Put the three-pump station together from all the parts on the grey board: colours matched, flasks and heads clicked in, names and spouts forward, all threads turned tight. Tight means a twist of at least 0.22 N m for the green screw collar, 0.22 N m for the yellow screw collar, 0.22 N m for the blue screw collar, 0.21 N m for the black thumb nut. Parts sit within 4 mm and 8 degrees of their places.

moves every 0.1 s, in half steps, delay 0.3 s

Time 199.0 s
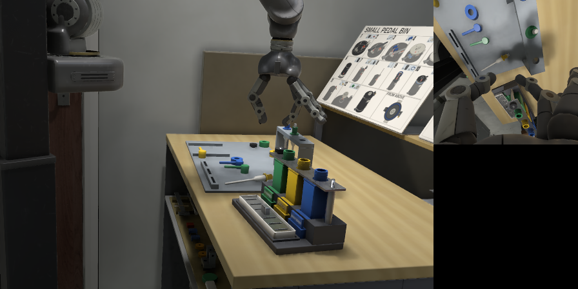C514 R545556562500600500597500476040t500467676i530625657m500530678r470623659e473420549

R496512624502508500500
R496512624502508500500
R496512622500508500500
R496512622500508500500
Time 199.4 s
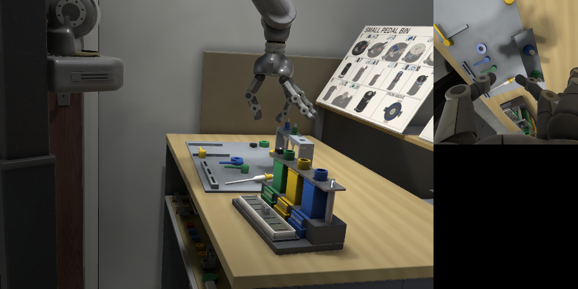C514 R544559590500600500595500470040t500467676i530625656m500531678r470623659e476424562

R496512624502508498500
R496512622502508498500
R496516622502508500500
R496522620502508500500
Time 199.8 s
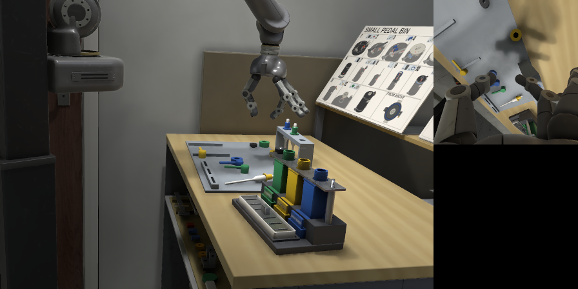C514 R543562617500600499593500464040t500467676i530625656m500531678r470623659e477430577

R496538613500508500500e514560563
R496554603500506500500
R498572576502504498500
R500576547502504498500
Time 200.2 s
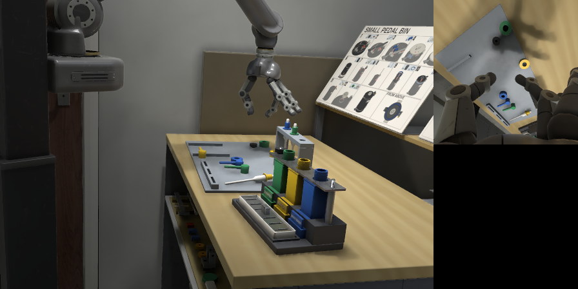C514 R542567643499600499591500458040t500467676i530625656m500531678r470623659e479442592

R500562520
R501544506
R500524500
R500510498
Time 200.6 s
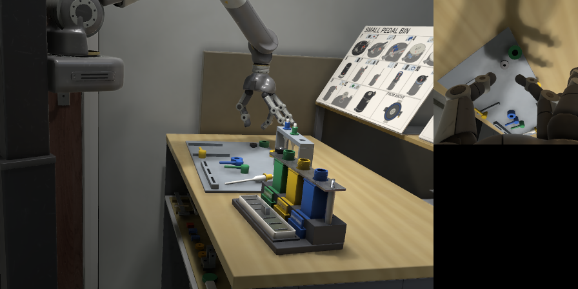C514 R541582655499600499589500455040t500467676i530625656m500531678r470623659e482456601

R500502500502500500500
hold
hold
R500500498
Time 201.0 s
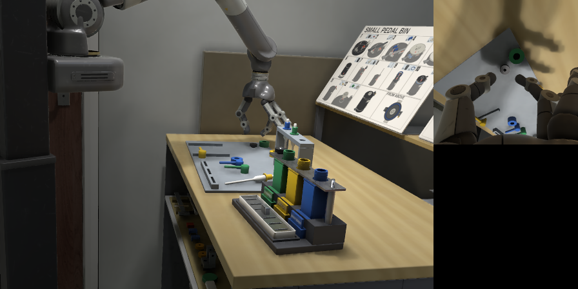C514 R542585655500600500589500455040t500467676i530625656m500531678r470623659e483457602

hold
hold
R500514500
R498528500
R498540500
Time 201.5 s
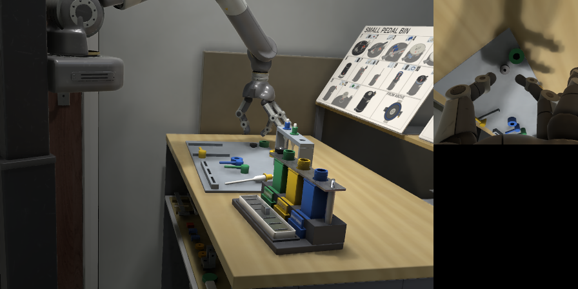C514 R542585655500600500589500455040t500467676i530625656m500531678r470623659e483457602

R500542500
R500534500
R502522500
R500512500
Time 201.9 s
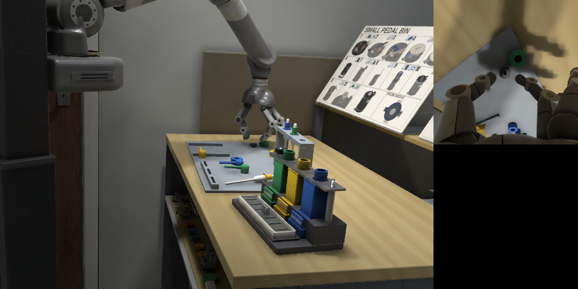C514 R541593655500600500589500455040t500467676i530625656m500531678r470623659e485462603

R500504500
R500502500
hold
hold
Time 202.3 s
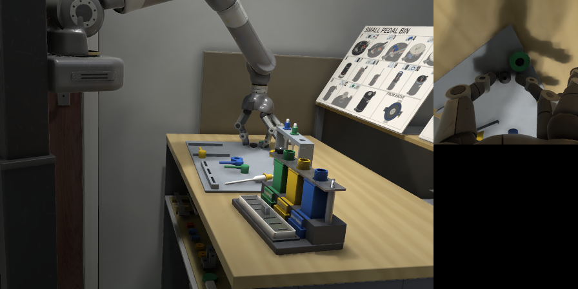C514 R541596655500600500589500455040t500468676i530625656m500531678r470623659e485464604

Rt500505500m500495500r500502498
hold
Rt500505500
Rt500505500m500495500
Rt500505500
Rt500505500m500495500
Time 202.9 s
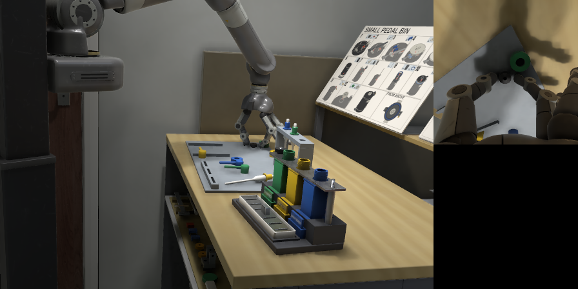C514 R541596655500600500589500455032t500471676i530625656m500526678r470622660e485464604

Rt500505500m500495500
Rt500502499i500499501m500498499
Rt500505498i500496503m500494498r500501499
Rt500507497i500493506m500490496r500497502
Rt500508497i500493506m500489496r500493505
Rt500508498i500492506m500489496r500493506
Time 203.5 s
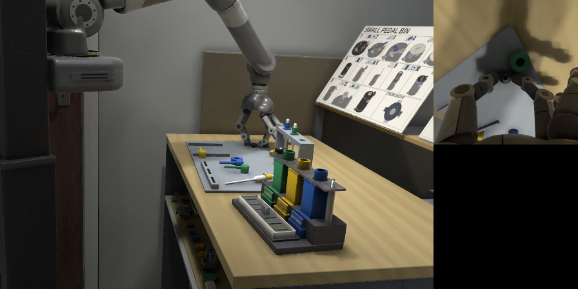C514 R541596655500600500589501455025t500474676i530625657m500522678r470622660e485464603

Ri500492506r500496503
Ri500492506r500498501
Ri500492505r500498501
R500490498i500492505r500496502
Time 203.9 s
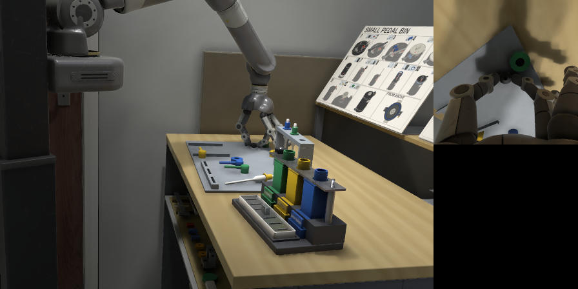C514 R541596655500600500589500455023t500475675i530615664m500522678r470611668e485465604

R500472498i500492505r500494503
R502442498i500492505r500494504
R501412496500498500500i500493503r500493504
R502392489500496500500
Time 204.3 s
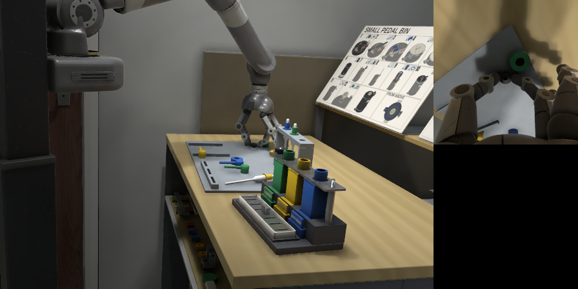C514 R541595655500600500589500455023t500475676i530606671m500522678r470607670e485462603

R502386479500494500500i500497501r500498501
R504388464498492500500i500497501r500499500e480428455
R507392447498488502500
R510410424498484502500
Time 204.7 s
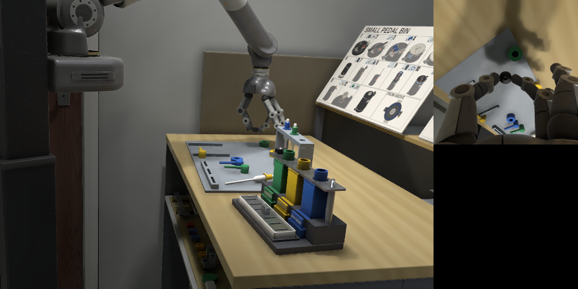C514 R542575653501600501590500457023t500475676i530597675m500522678r470599675e480448598

R510434404498480502500r500497501
R511460391498476502500
R515482382498472502500r500497501
R516498378500472500500
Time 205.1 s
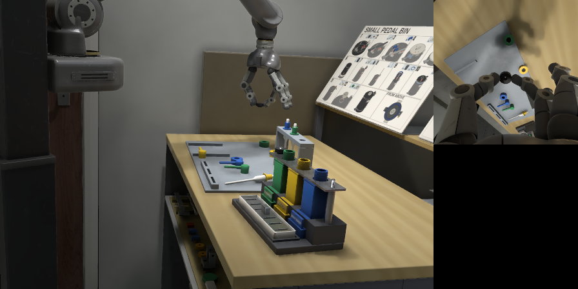C514 R543554640501600500594500467023t500475676i530595676m500522678r470599675e476433585

R514502378500472500500
R513500381498474502500
R513500381498474502500
R513502381498472500500
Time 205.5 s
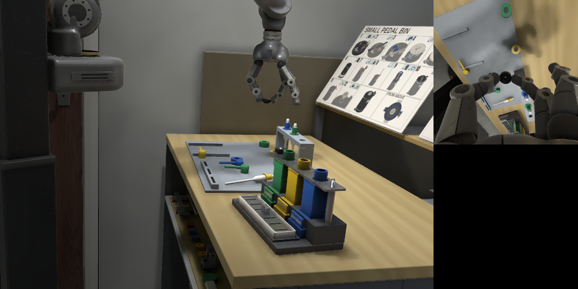C514 R546551614501600501599500487023t500475676i530595676m500522678r470595676e475425570

R513502381498472500500
R515500380498474500500
R515502380500474500500e501496432
R515502380500474500500
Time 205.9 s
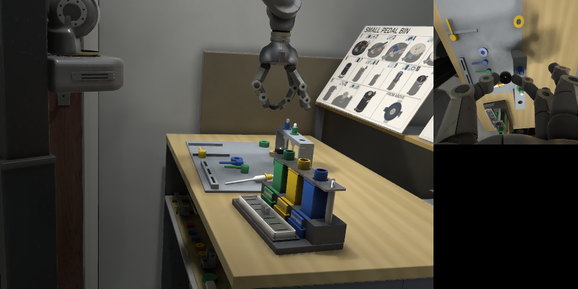C514 R549551588500600500600500508023t500475676i530595676m500522678r470595676e475422557

R512500379498472500500
R513500381498472500500
R513500381500474500500
R512502379500474500500
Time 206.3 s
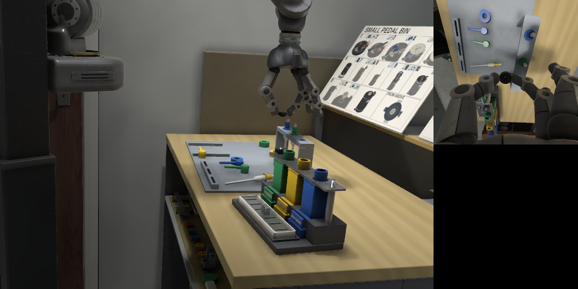C514 R552551561500600500596500528023t500475676i530595676m500522678r470595676e475422543

R514502378500472500500
R515502382498472500500
R515500382498472500500
R513500381500472500500
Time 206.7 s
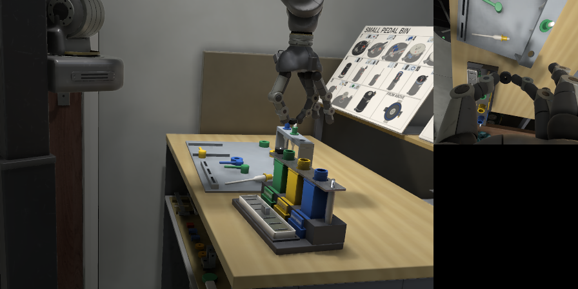C514 R555551534500600500588500548023t500475676i530595676m500522678r470595676e476424530

R512500379500474500500
R513502381498474500500
R513502382498472500500
R513504381500472500500e502542436
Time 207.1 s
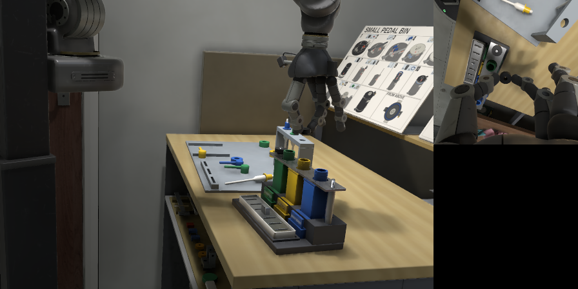C514 R558551508500600500575500566023t500475676i530595676m500522678r470595676e477429517

R515506380500474498500
R512514389500476498500
R510522406498478500500
R507530431498484500500
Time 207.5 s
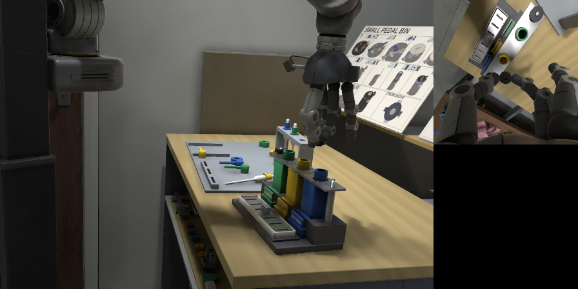C514 R561552481499600500560500580023t500475676i530595676m500522678r470595676e478439504

R504532462498492498500
R501526487500496498500
R500514500
hold
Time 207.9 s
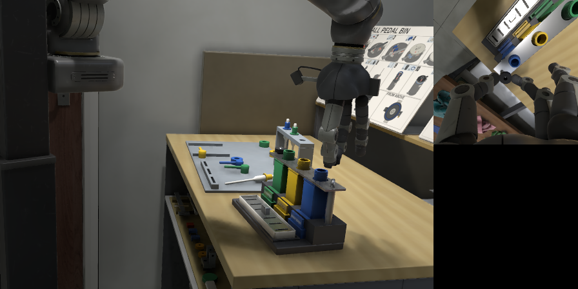C514 R563558463499600500548500588023t500475676i530595676m500522678r470595676e480448496

R500502500
hold
hold
hold
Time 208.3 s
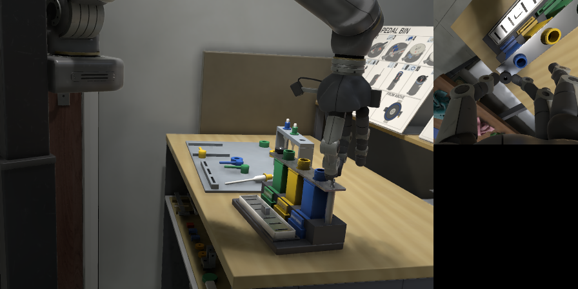C514 R564560462500600500547500588023t500475676i530595676m500522678r470595676e481449496

R500508500498500500500
R500518500498500502500
R500520502
R500518500
R500510500500506500500
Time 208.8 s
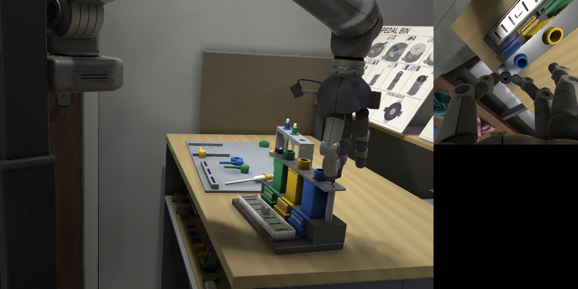C514 R563562462499600499547501588023t500475676i530595676m500522678r470595676e482451496

R500502500500518500500
R500502500500538500500
R500502500500556500500
R500500500498572500500
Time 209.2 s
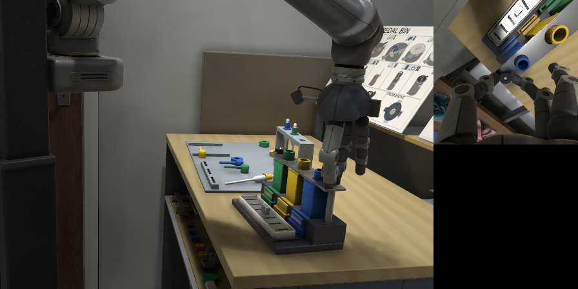C514 R564565462498600499552501585023t500475676i530595676m500521677r470595676e483452496

R500500500498584500500
R500502500500586500500
R500502500500588500500
R500500500500588500500e506500511
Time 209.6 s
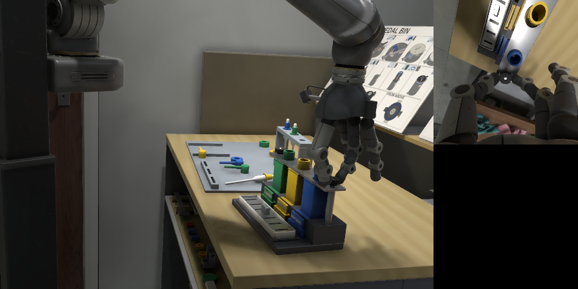C514 R564565462498600499588502547023t500475676i530595676m500521677r470595676e485452500

R500500500500588500500
R500500498500588498500
R500500500500580500500
R500500500500550500500
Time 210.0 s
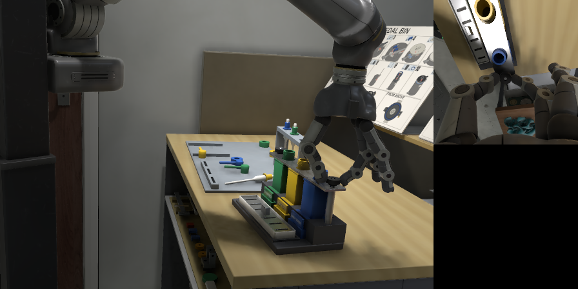C514 R564565462498600501598502482023t500475676i530595676m500522677r470595676e487452503

hold
hold
hold
Rt500504499m500495499
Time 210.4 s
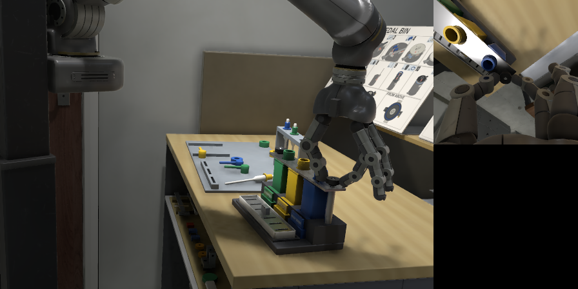C514 R564565462499600501584502446023t500475676i530595676m500521677r470595676e488451505

R500500500500498500500t500501500m500499500
R500500500498494498500t500498500m500501500
R500502500498486498500t500497500m500503500
R500500502500464498500t500497500m500504500
R502500500500444500500m500503500
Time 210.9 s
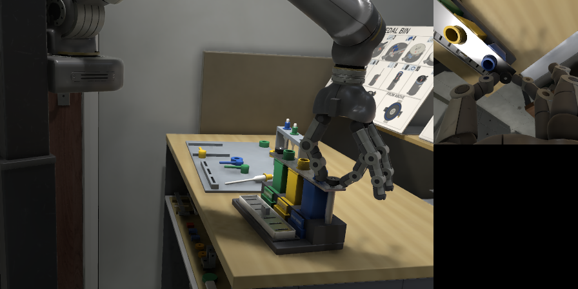C514 R564565462499600501585501448025t500474676i530595676m500523678r470595676e488451505

R500500500500434500500t500498500i500509496r500509496
R500500500500428500500i500519490m500501500r500517491
R500498502500426500500i500520488m500501500r500517490
R495500503500432500500i500516489r500516489
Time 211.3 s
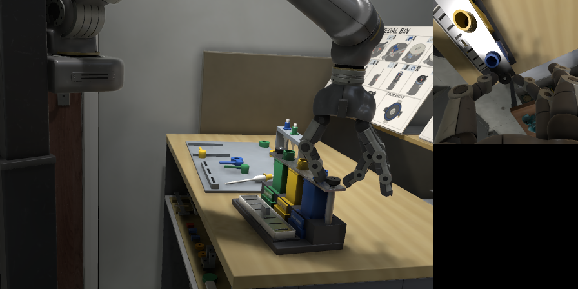C514 R564565462500600500598500483031t500471676i530597675m500526678r470597675e486451503

R472502514500458500500i500512491r500514490
R457500520i500508493r500510492
R479498507i500505496r500506495
R507500486
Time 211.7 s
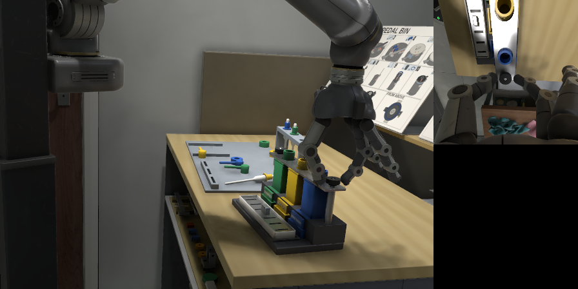C514 R562565463500600500596500529033t500471676i530619661m500527678r470619662e483449500

R519502473m500496499r500501499
R511500467500500500500
R498498464m500495499
R497498466
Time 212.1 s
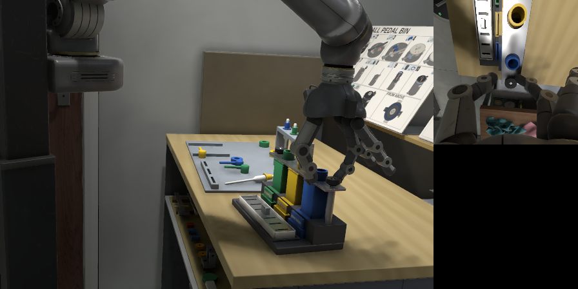C514 R561565462500600500595500530036t500471676i530625657m500530678r470624657e483448500

R528500486m500492499
R556502510
R537502527m500499500
R496500528m500502500
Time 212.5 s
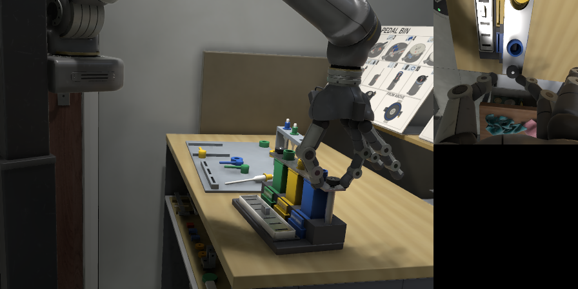C514 R563565456500600500595500530033t500471676i530624657m500527678r470624658e484453498

R480498531
R489498535m500502500
R502500538t500502499e496484509
R503500534t500503499e497488507
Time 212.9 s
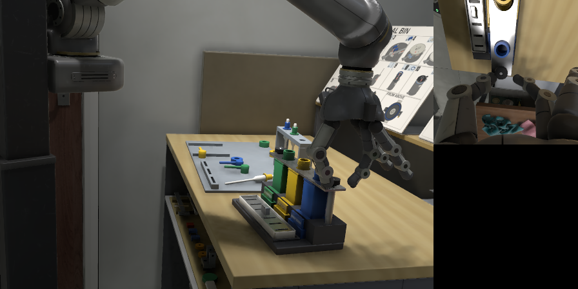C514 R566565461500600500595500530034t500469676i530624657m500526678r470624657e486453500

R472500512
R444498490t500505499
R462498476t500502500
R503498475t500499500
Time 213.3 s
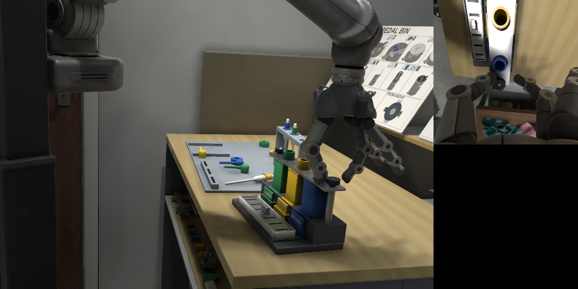C514 R564565467500600500595500530035t500470676i530624657m500528678r470624657e484448502

R521502473t500499500r500501499
R515500466m500498500
R498498462
R497500466m500496499
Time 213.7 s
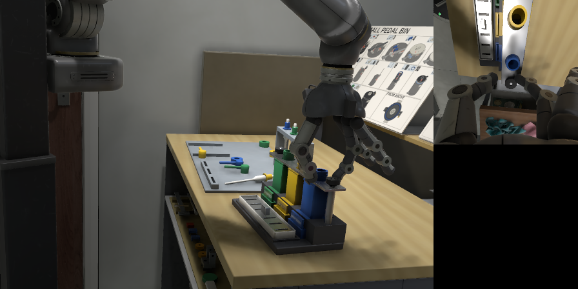C514 R561565463500600500595500530035t500471676i530624657m500529678r470624657e483448499

R528500488m500494498
R556502512m500493498
R537502527m500498500
R495500526m500501500
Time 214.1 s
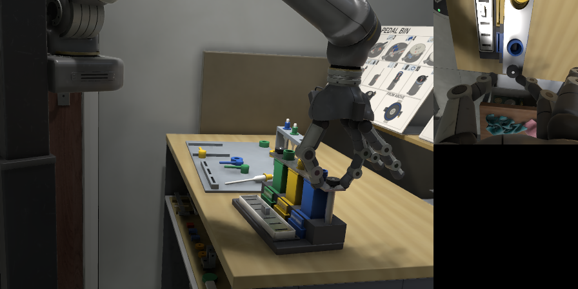C514 R563565456500600500596500530034t500470676i530624657m500528678r470625657e484453497

R480498529m500502501
R487498534t500502500
R500500539
R501500534t500503500
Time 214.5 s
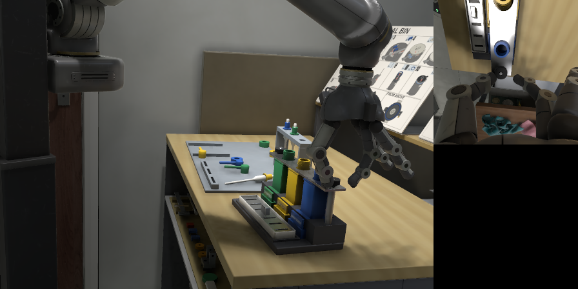C514 R566565461500600500595500530035t500469676i530624657m500527678r470625656e486453500

R472500514t500505499
R444498488
R463498473t500501500
R503500475
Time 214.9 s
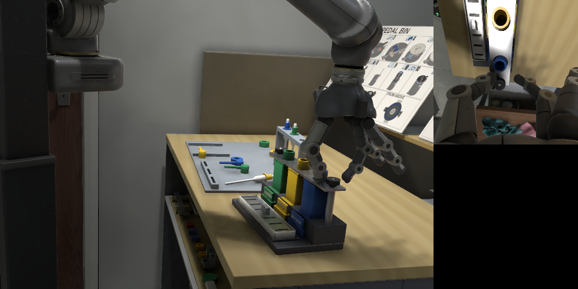C514 R564565467500600500595500530034t500470676i530624657m500528678r470625656e484448502

R521502473t500499500i500500499m500498499
R513502466
R498498462i500502498m500497499
R497498466
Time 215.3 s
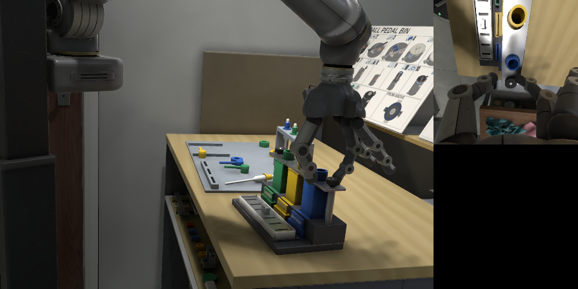C514 R561565462500600500595500530035t500471676i530624658m500529679r470625656e483448500

R528500488m500494499
R556502512m500493499
R537502527m500498500
R495500526m500501500
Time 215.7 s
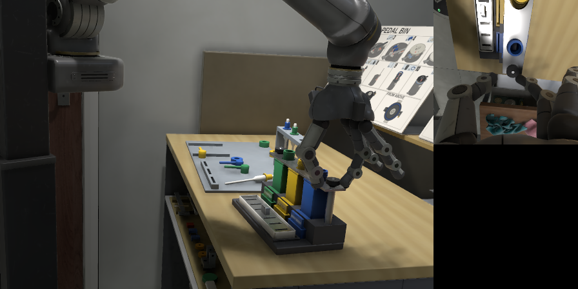C514 R563565456500600500596500530034t500470676i530623659m500528678r470625656e484453498

R480498531
R487498536
R502500538t500502499
R508500537t500503499
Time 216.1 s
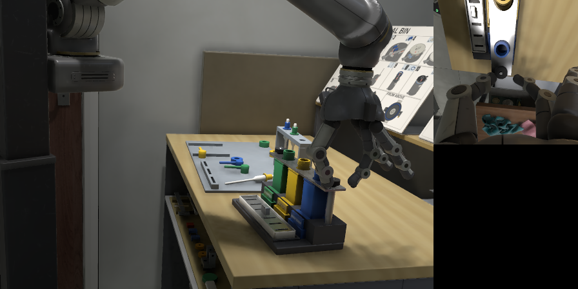C514 R566565461500600500595500530035t500469676i530623658m500527678r470625656e486453500

R508500525t500505499
hold
Rt500505499
hold
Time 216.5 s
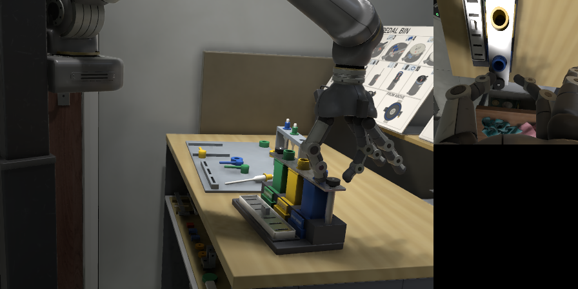C514 R566565468500600500595500530036t500468676i530623658m500527678r470625656e486450503

R495500497t500505499
R466500487e477478487
R440498478e463464480
R461498474t500499500
